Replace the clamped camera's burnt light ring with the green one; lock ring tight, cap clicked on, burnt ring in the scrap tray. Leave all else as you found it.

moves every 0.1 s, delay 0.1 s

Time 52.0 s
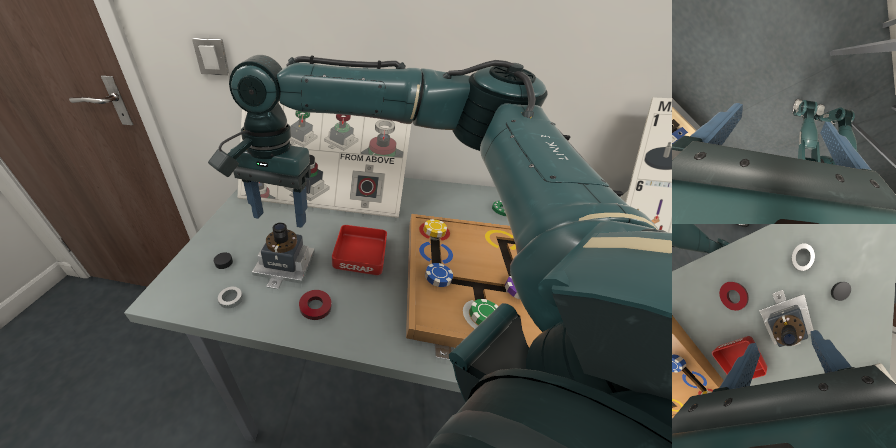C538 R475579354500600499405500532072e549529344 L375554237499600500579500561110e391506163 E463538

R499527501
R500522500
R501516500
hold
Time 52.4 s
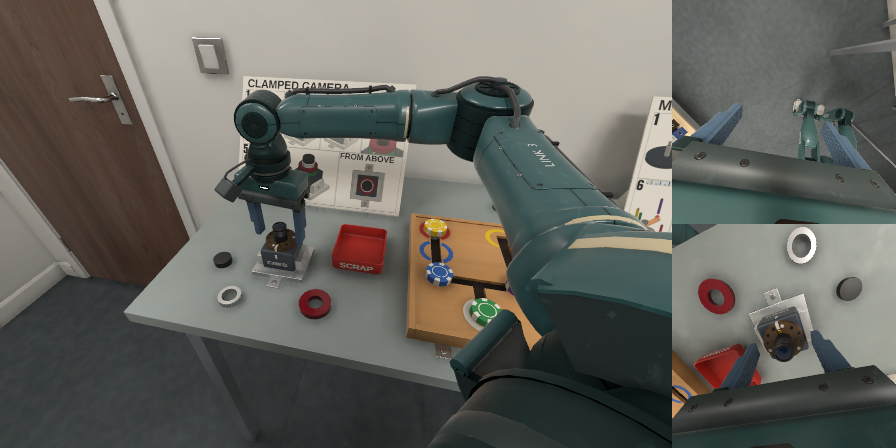C538 R474590355500600500406500533072e548533344 L375554237499600500579500561110e391506163 E463538

R500502500
hold
R500500500500500500472
hold
hold
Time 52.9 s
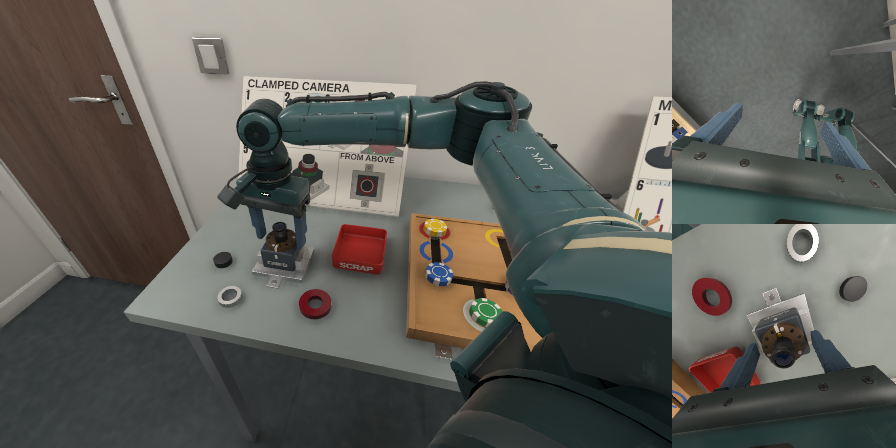C538 R474592355500600500406500533072e548534344 L375554237499600500579500561110e391506163 E463538

hold
hold
hold
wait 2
R500491500
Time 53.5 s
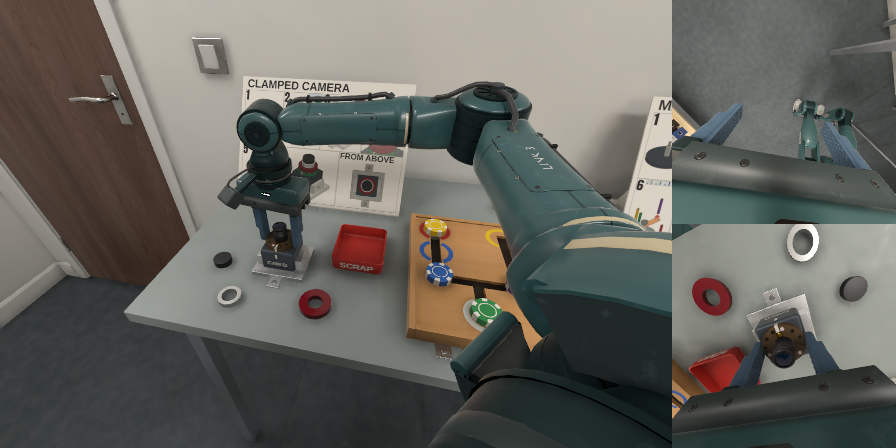C538 R474592355500600500406500533056e548534344 L375554237499600500579500561110e391506163 E463538

R500481500
R500474500
R501472500
R508475501500501500500
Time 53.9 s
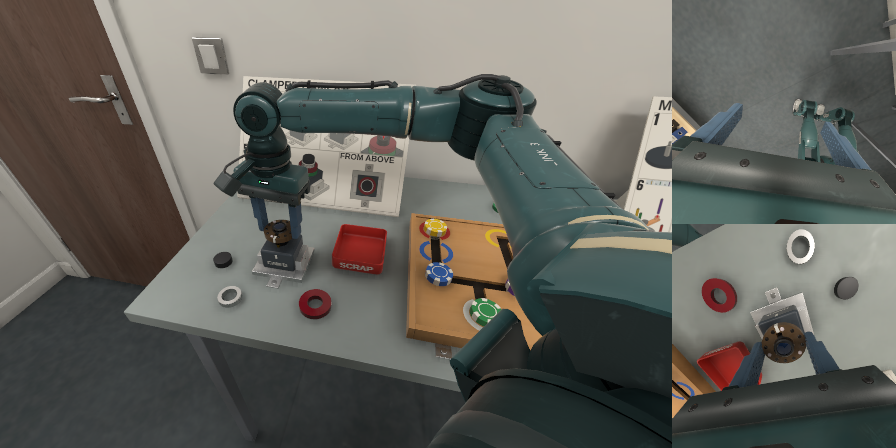C538 R474585355500600500406500533056e548531344 L375554237499600500579500561110e391506163 E463538

R518482503500503500500e517491497
R532491506500505500500e530495495
R543500508499506500500
R548504509499506500500
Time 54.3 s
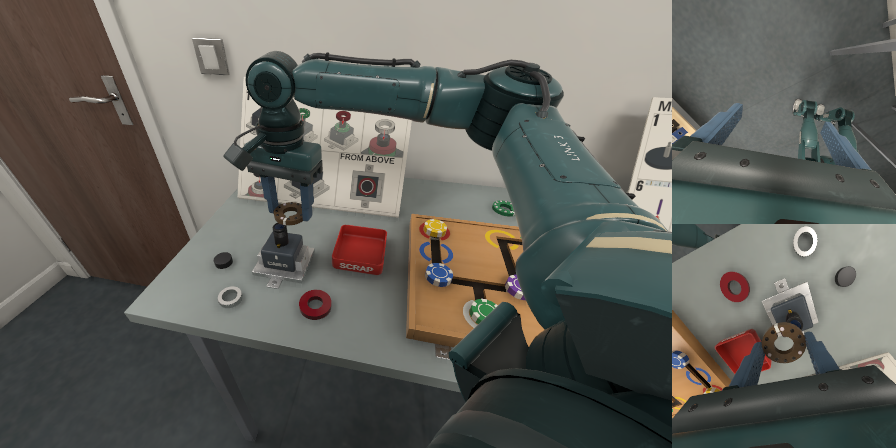C538 R482577357500600501407499537056e556528343 L375554237499600500579500561110e391506163 E463538

R549505509500506499500
R546512508500507499500
R540519507500507500500
R528526505500506500500
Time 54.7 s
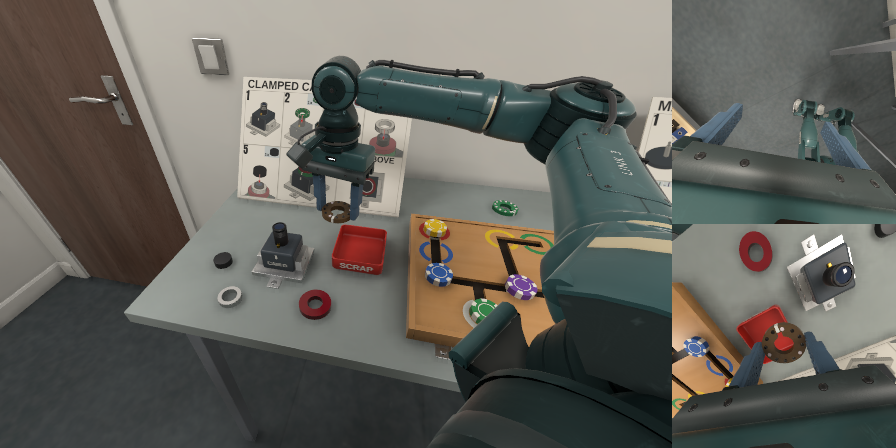C538 R501579360500600500411500545056e574533337 L375554237499600500579500561110e391506163 E463538

R517529502500505499500
R507523501500504499500
R502516501500503500500
R500508500
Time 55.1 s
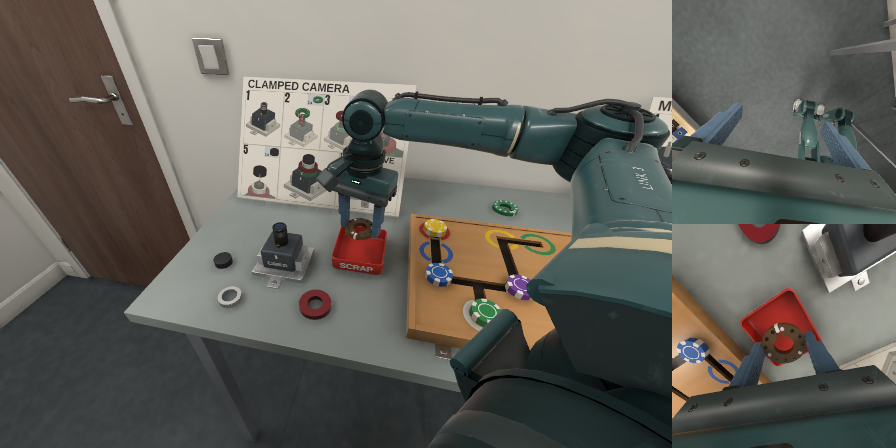C538 R512591362500600500415500553056e581537334 L375554237499600500579500561110e391506163 E463538

hold
R500500500
hold
R500500500
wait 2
R501510500
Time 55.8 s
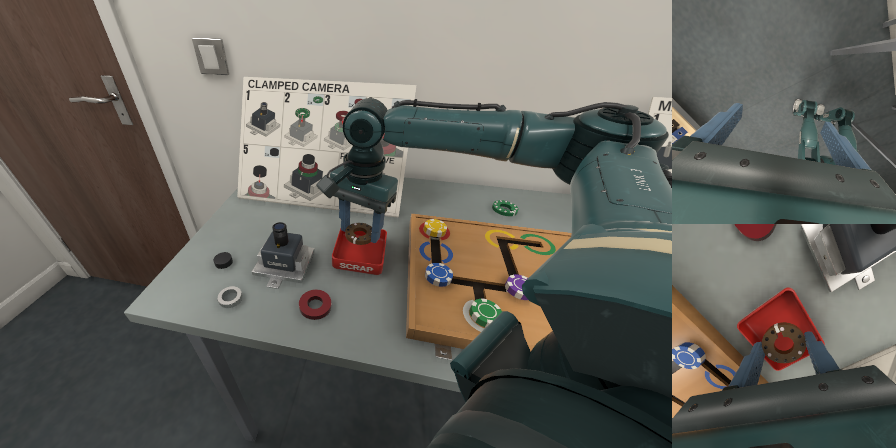C538 R512594362500600500416500554056e581538334 L375554237499600500579500561110e391506163 E463538

R502519500e502502499
R502522500e502501499
R501519501
R500516500
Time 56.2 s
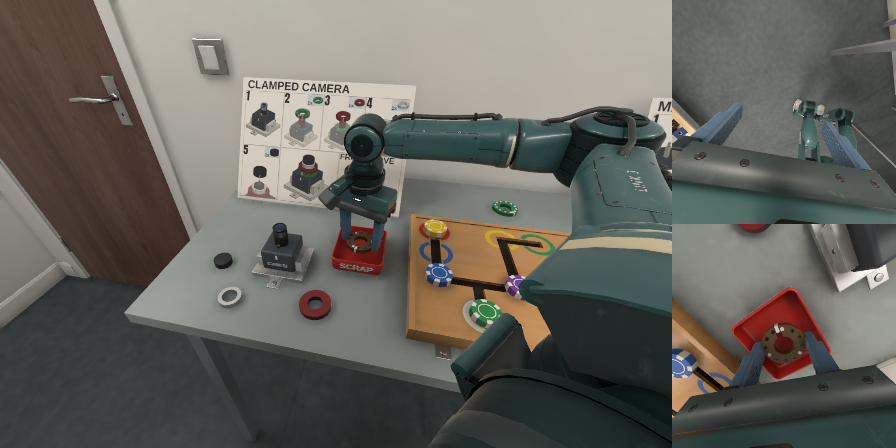C538 R512600362500600500416500554056e581539334 L375554237499600500579500561110e391506163 E463538

R500511500500500500510
R500506500500500500507
hold
hold
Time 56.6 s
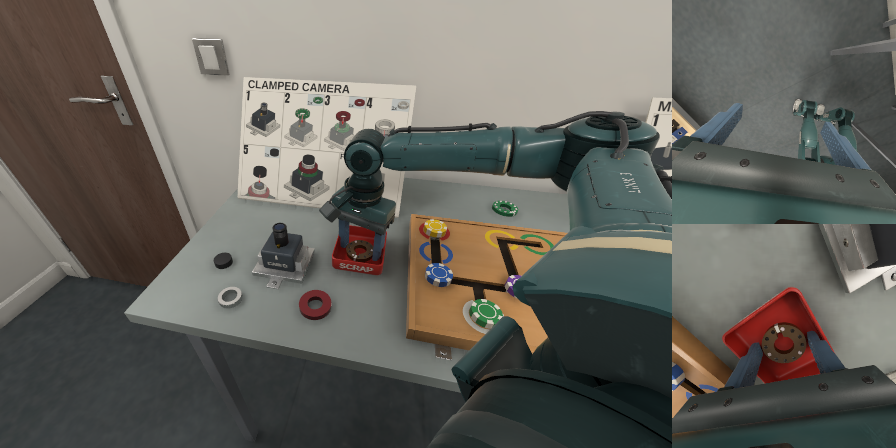C538 R512605362500600500416500554063e581540334 L375554237499600500579500561110e391506163 E463538

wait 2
R500488500
R501475500500501500509
R503465502500505500500
R509461504500509500500
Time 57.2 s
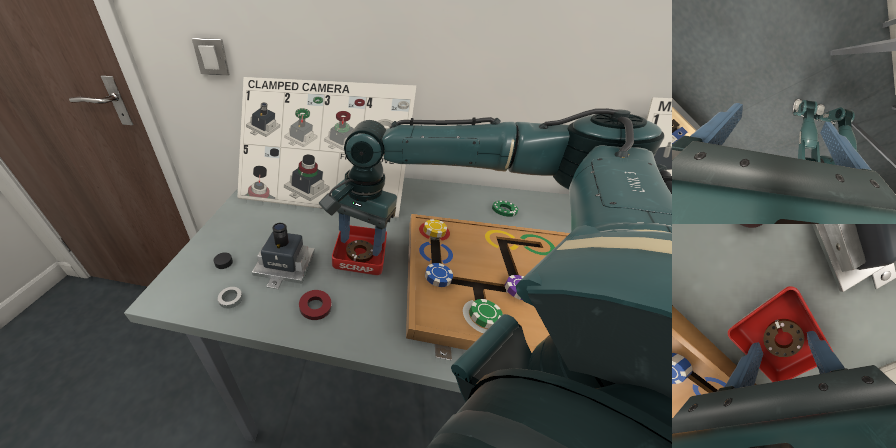C538 R513600362500600500416500555066e582539334 L375554237499600500579500561110e391506163 E463538

R522472510500514500500
R536486516500517500500
R545495519500517500500
R548498520500516500500
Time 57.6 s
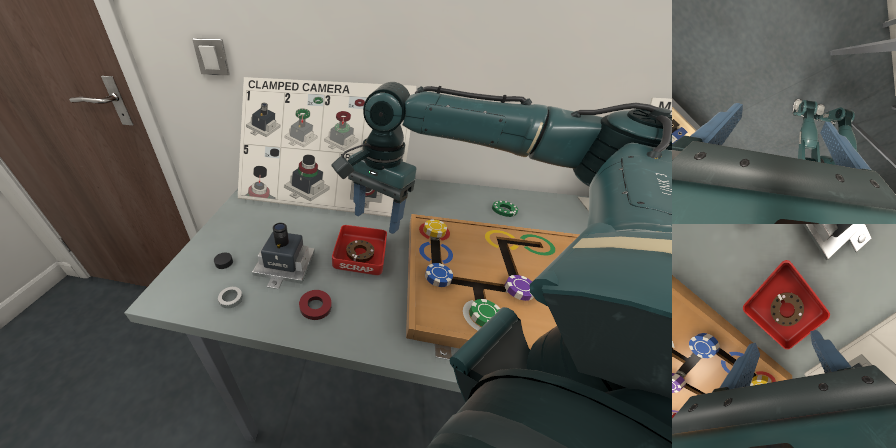C538 R522588366500600500428500570072e588538330 L375554237499600500579500561110e391506163 E463538

R548500521500515499500
R549501522500516499500
R549501521500516500500
R550500521500516500500
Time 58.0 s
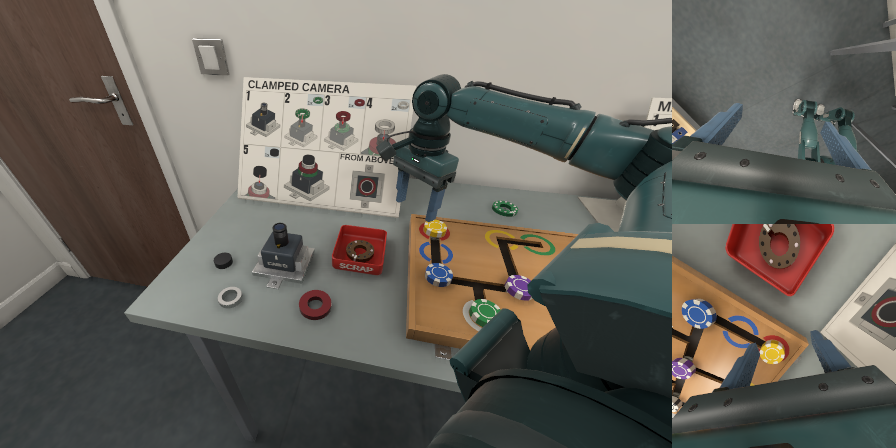C538 R543588375500600500448500585072e596540323 L375554237499600500579500561110e391506163 E463538

R549500521500515499500
R548500521500516499500
R549500521501516500500
R550500521501516499500
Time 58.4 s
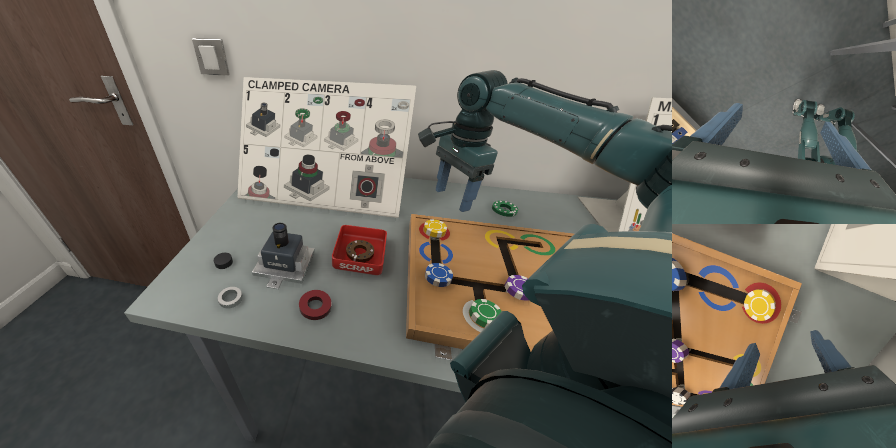C538 R563588383500600499467501594072e600540319 L375554237499600500579500561110e391506163 E463538

R549500521500516499500
R548500522500516499500
R546504521501516499500
R542509519501517499500
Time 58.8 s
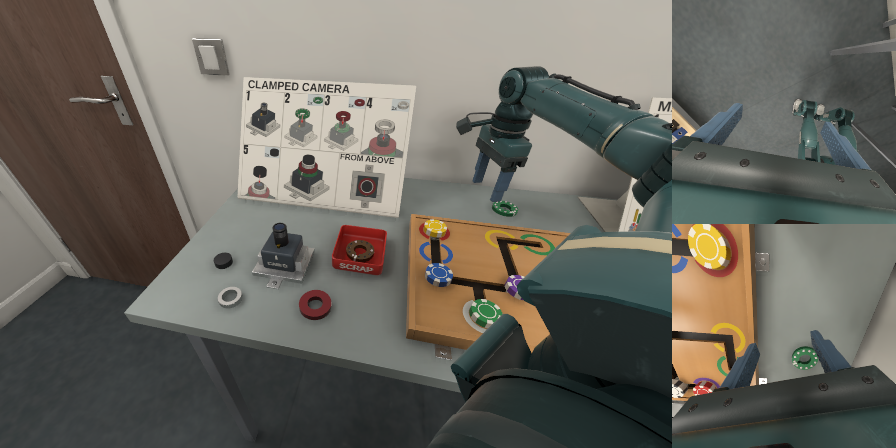C538 R587588394500600499494501600072e598540321 L375554237499600500579500561110e391506163 E463538

R533517515501516499500e486497513 Le500500501
R521523510501513499500
R511522506501510500500
R504518502500506500500
